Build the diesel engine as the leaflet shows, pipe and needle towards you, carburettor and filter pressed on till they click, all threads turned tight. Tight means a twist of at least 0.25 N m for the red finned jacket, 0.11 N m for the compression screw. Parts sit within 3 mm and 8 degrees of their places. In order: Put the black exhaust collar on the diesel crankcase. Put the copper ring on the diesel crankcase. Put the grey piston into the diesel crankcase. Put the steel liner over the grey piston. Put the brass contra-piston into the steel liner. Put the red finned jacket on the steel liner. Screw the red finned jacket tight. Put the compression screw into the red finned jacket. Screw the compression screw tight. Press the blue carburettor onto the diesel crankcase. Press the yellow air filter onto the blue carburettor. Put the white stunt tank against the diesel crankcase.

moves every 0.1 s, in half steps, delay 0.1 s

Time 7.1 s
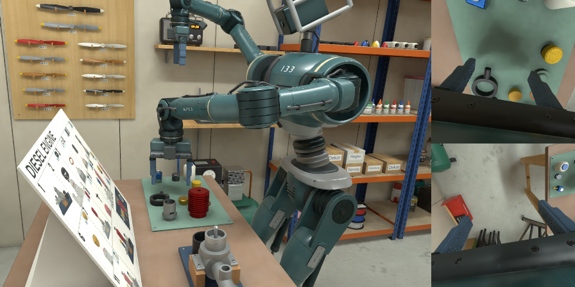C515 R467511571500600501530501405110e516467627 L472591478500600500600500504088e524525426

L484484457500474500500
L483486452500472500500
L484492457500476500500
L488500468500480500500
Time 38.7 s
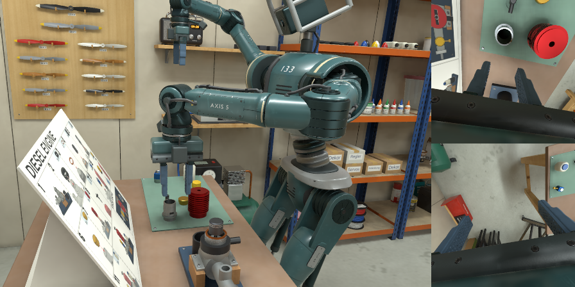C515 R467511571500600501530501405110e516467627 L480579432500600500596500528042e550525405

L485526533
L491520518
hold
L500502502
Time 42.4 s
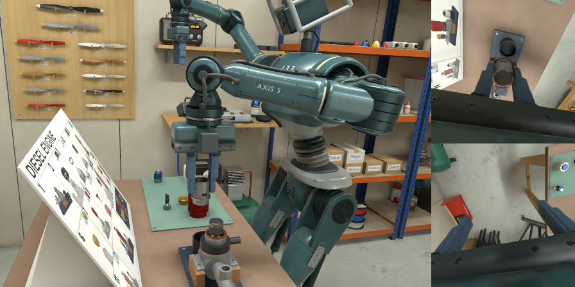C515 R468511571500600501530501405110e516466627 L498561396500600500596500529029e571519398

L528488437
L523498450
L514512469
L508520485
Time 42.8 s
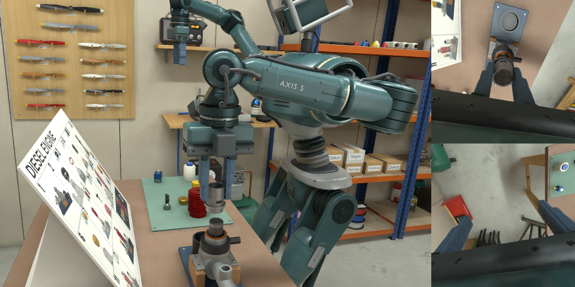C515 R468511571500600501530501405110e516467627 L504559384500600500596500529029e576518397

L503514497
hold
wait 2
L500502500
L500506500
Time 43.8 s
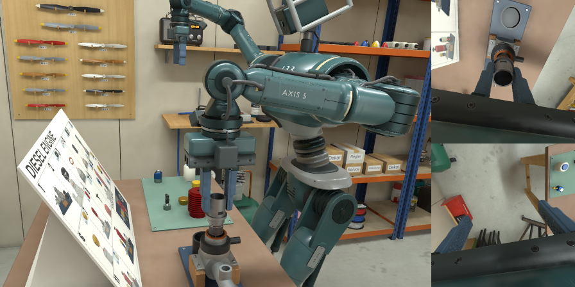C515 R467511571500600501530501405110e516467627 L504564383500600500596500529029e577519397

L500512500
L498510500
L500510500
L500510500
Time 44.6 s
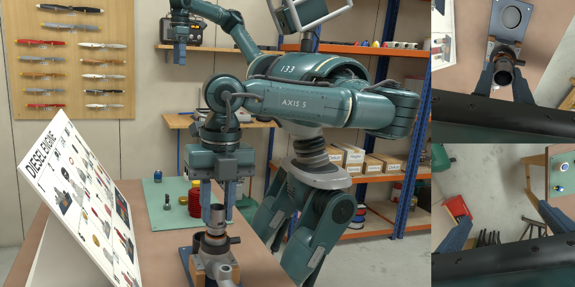C515 R467511571500600501530501405110e516467627 L504568383500600500596500529029e578521397

L500510500
L500514500
L498500500500500500500
L500500500
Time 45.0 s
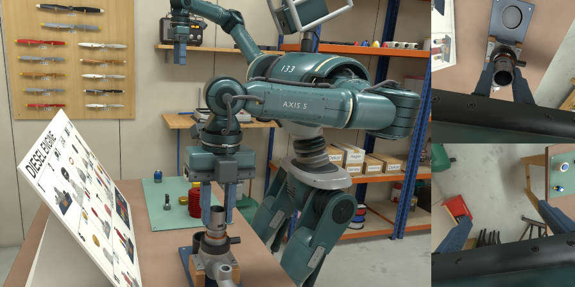C515 R468511572500600500530500405110e516466627 L504569383499600500596501529029e578521397

hold
hold
hold
hold
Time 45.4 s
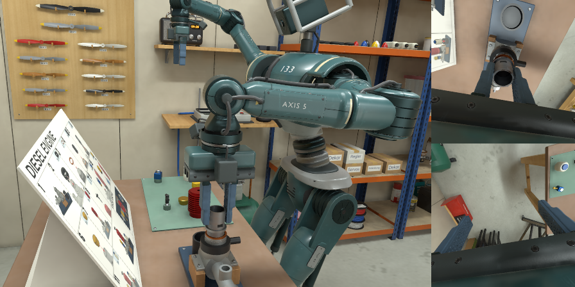C515 R468511571500600501530501405110e516467627 L504569383499600500596501529029e578521397

hold
L500500500500500498500
L500498500
L500496500
hold
L502502500
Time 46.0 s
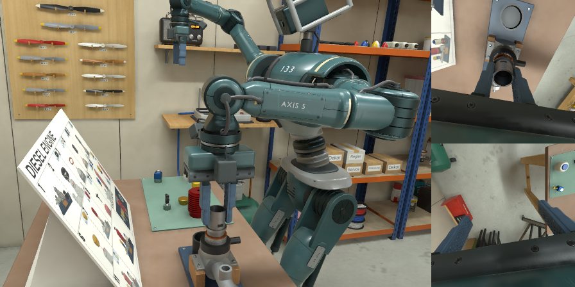C515 R467511571500600501530501405110e516467627 L504569383500600500596500529029e578521397

L502508500
L500510500
L500510500
L500514500
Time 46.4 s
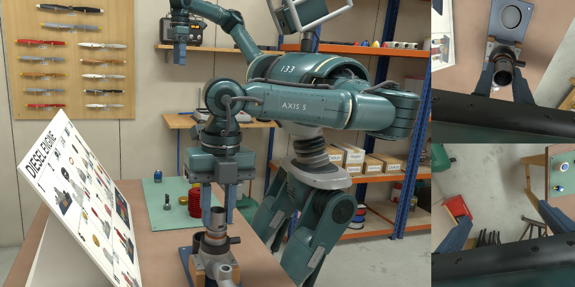C515 R468511571500600501530501405110e516467627 L505570383500600500596500529029e578521397

L500500500
hold
hold
L500500500
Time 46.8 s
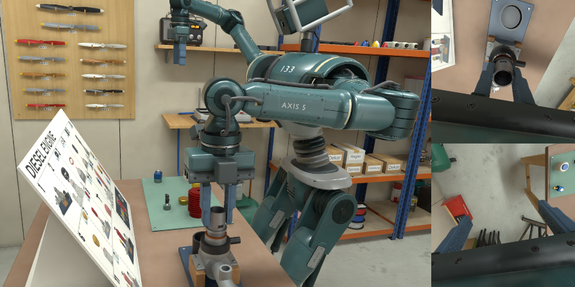C515 R467511571500600501530501405110e516467627 L504570383500600500596500529029e578521397

hold
hold
L500502500
hold
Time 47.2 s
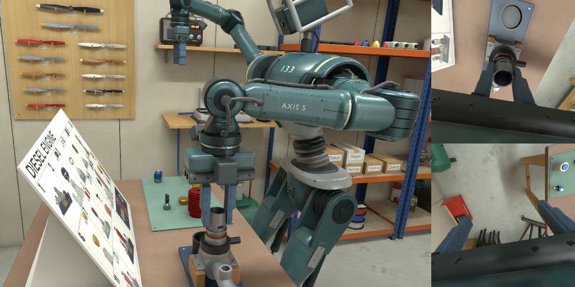C515 R467511571500600501530501405110e516467627 L504570383500600500596500529029e578521397

L500502500
L500504500
hold
hold
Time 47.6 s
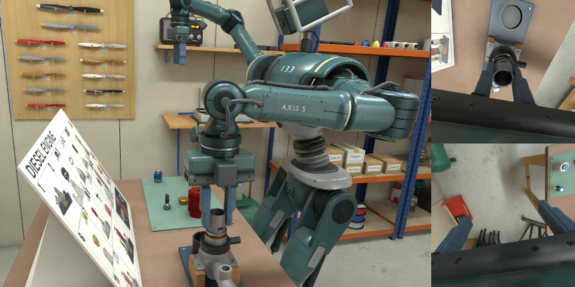C515 R467511571500600501530501405110e516467627 L504571383500600500596500529029e578521397

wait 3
L500502500
L500508500
L500510500
L500510500
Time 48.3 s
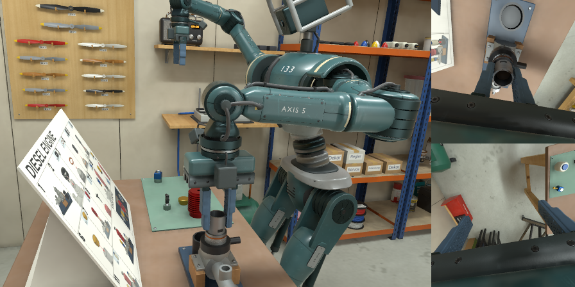C515 R468511571500600501530501405110e516467627 L504572383500600500596500529029e578522397

L500512500
L500500500500500500500
hold
hold
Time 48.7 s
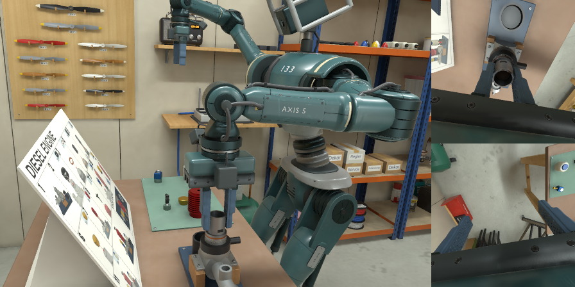C515 R467511571500600501530501405110e516467627 L504572383500600500596500529029e578522397

hold
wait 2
L500500500500500500513
hold
hold
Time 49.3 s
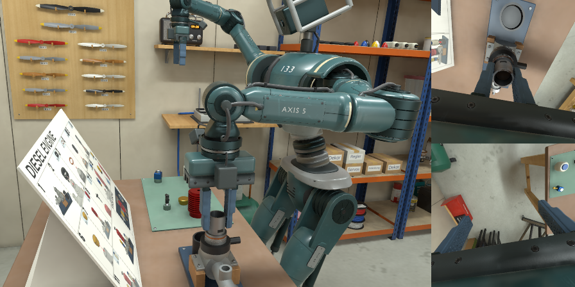C515 R468511571500600501530501405110e516467627 L504572383500600500596500529033e578522397

hold
hold
L500492500
L500478500
L498462508
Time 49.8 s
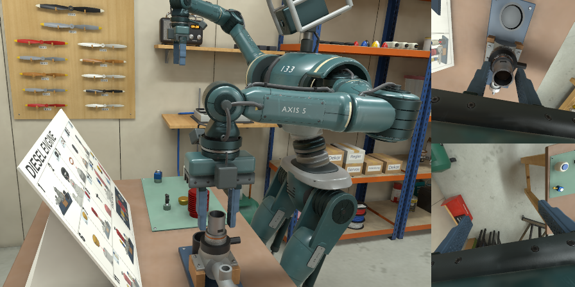C515 R468511571500600501530501405110e516467627 L505571383500600500596500529042e578522397

L493454521
L486462548
L478480579
L475496597
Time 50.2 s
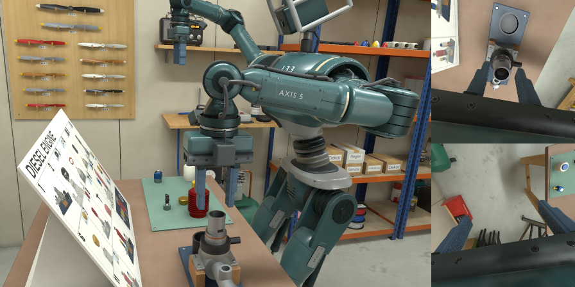C515 R468511571500600501530501405110e516467627 L503563388500600500596500529042e577520397

L474504603
L474508601e462500505
L474512601e459500508
L474514601e452500510
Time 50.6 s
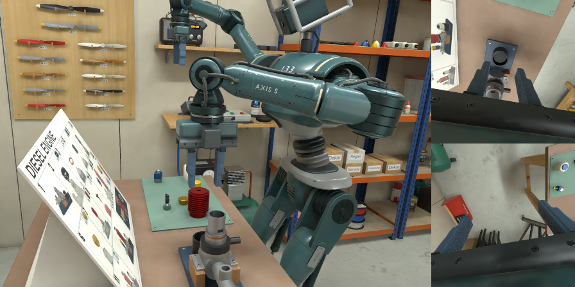C515 R468511571500600501530501405110e516467627 L497563409500600499596500529042e571520398

L474518601e449506514
L473522598502498500500e442508518
L473526596e443512521
L476532595e440510524
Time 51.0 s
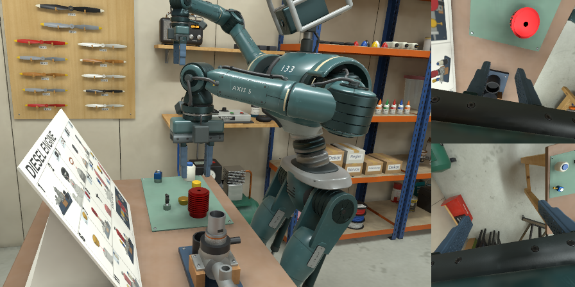C515 R468511571500600501530501405110e516466627 L491567431500600499596500530042e559521401

L476538593
L477546589
L479556581
L484564564
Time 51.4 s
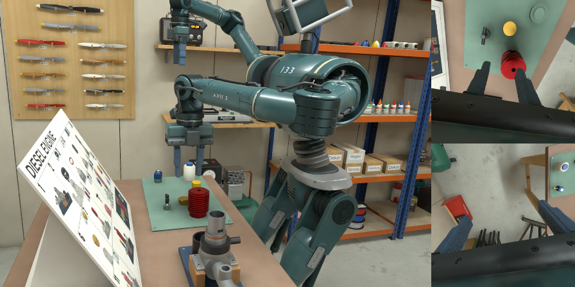C515 R467511572500600501530501405110e516467627 L486575452500600500595500530042e546525407

L489566543
L494558525
L497544512
L499526504500500500500
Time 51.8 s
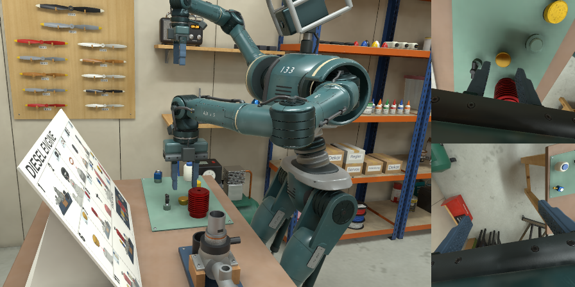C515 R467511571500600501530501405110e516467627 L483589462500600500595500530042e539531412

L500510500
hold
hold
L500500500
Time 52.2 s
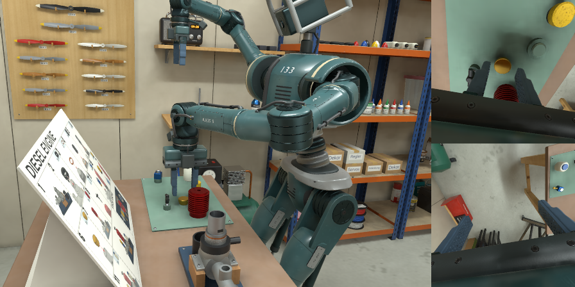C515 R468511571500600501530501405110e516467627 L483592462500600500595500530042e539533413

L499506498
L499512498
L500516498
L500518500
L500516500
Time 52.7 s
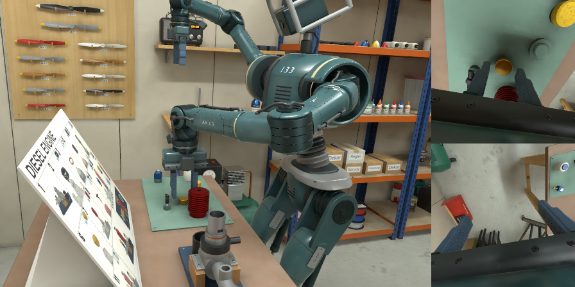C515 R468511571500600501530501405110e516467627 L483594462500600500595500530042e539534413

L500512500
hold
L500502500
hold
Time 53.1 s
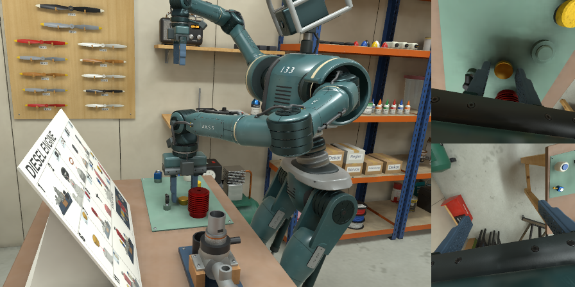C515 R468511571500600501530501405110e516467627 L483597462500600500595500530042e539535413

hold
L500500500500500500460
L500500500500500500460
L500500500500500500462
hold
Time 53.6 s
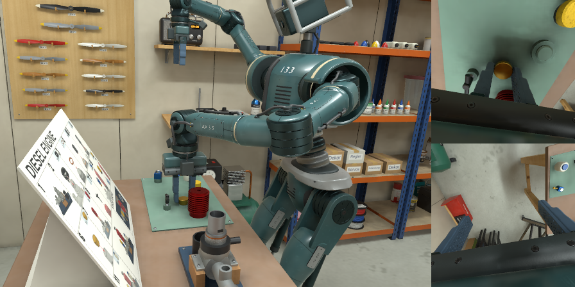C515 R468511571500600501530501405110e516467627 L483597462500600500595500530030e539535413

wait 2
L500492500
L500478500e501482496
L500458498
L501442494
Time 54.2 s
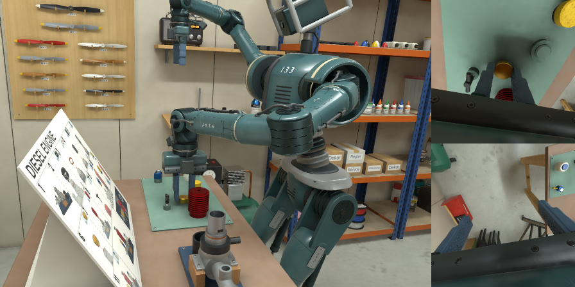C515 R467511571500600501530501405110e516467627 L483595462500600500595500530029e539534413

L504428484
L507414471
L511412455
L515418442
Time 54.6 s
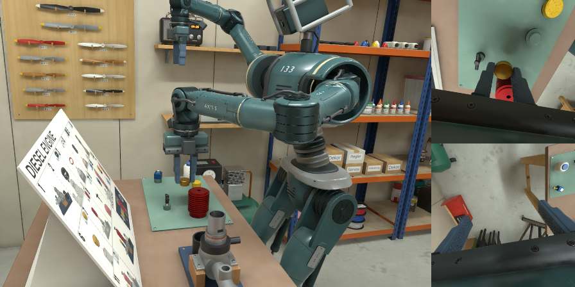C515 R467511571500600501530501405110e516467627 L484579459500600500595500530029e541527410

L518430428
L521444419
L523456411e556478473
L524464405e557482477
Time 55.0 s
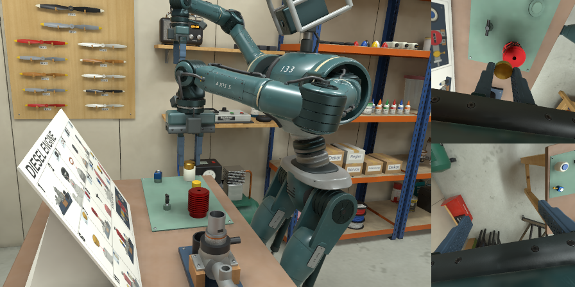C515 R467511571500600501530501405110e516467627 L488564444500600500595500530029e551521404

L525472403e557490479
L527480404e554496483
L525484401e551494486
L526490399
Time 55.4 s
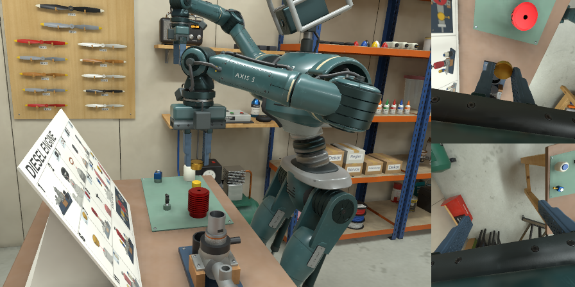C515 R467511571500600501530501405110e516467627 L493557423500600500595500530029e563519400

L526496399
L526500399500502500500
L526504406
L523506417
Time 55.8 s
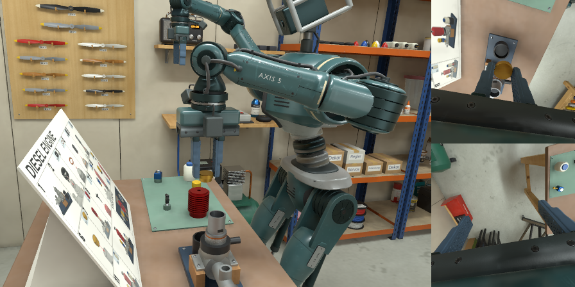C515 R468511571500600501530501405110e516467627 L499556401500600501596500529029e572518398

L518510430
L514514444
L510518461
L505522481
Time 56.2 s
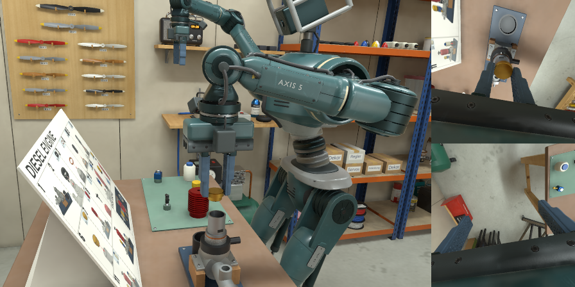C515 R468511571500600501530501405110e516467627 L504558385500600501596500529029e576519397

L502518492
L500508498
hold
hold
